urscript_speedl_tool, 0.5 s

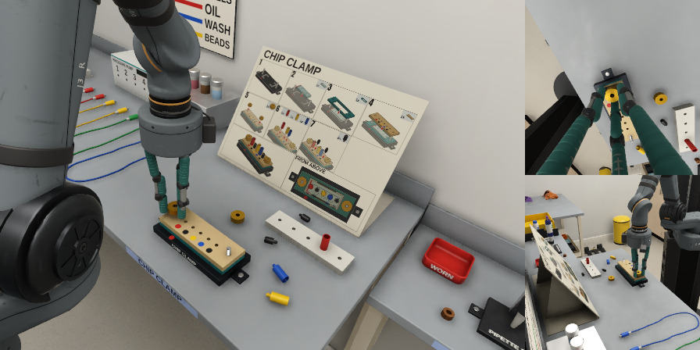R -122 446 514, 0 100 0, 31 0 95, 27. Base. Camera 502, 6 57 82, 100 -10 0

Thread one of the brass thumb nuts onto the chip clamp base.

speedl(in_tool([0.000, 0.001, 0.001, -0.01, -0.01, 2.22]), a=5)
rq_move(214)
set_base([0.000, 0.000, 0.000])
